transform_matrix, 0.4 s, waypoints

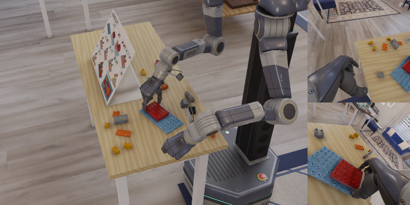R 447 -60 30, 1 0 -100, 96 29 1, 44, tips 14 6 124, 15 87 125, 6 45 63, -10 43 56, -22 42 51. L 478 271 112, -27 -50 -82, -95 0 31, 47, tips 15 -4 124, 15 -89 125, 6 -43 74, -10 -40 66, -21 -39 60. Base. Camera 861 1092 1111, -26 -71 -66, -93 36 -2
right matrix: -0.289 0.957 0.006 0.447 0.957 0.289 0.002 -0.060 0.000 0.006 -1.000 0.030; gripper: 0.044; thumb: 0.014 0.006 0.124; index: 0.015 0.087 0.125; middle: 0.006 0.045 0.063; ring: -0.010 0.043 0.056; little: -0.022 0.042 0.051
left matrix: 0.156 -0.951 -0.268 0.478 -0.866 -0.001 -0.500 0.271 0.475 0.310 -0.824 0.112; gripper: 0.047; thumb: 0.015 -0.004 0.124; index: 0.015 -0.089 0.125; middle: 0.006 -0.043 0.074; ring: -0.010 -0.040 0.066; little: -0.021 -0.039 0.060
base: 0.000 0.000 0.000

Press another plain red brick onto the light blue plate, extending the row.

right matrix: -0.288 0.958 -0.002 0.429 0.958 0.288 0.002 -0.065 0.002 -0.001 -1.000 0.049; gripper: 0.048; thumb: 0.015 0.004 0.124; index: 0.015 0.089 0.125; middle: 0.006 0.043 0.073; ring: -0.010 0.041 0.062; little: -0.021 0.039 0.057
left matrix: 0.156 -0.951 -0.268 0.478 -0.866 -0.001 -0.500 0.271 0.475 0.310 -0.823 0.112; thumb: 0.014 -0.004 0.124; little: -0.021 -0.040 0.059
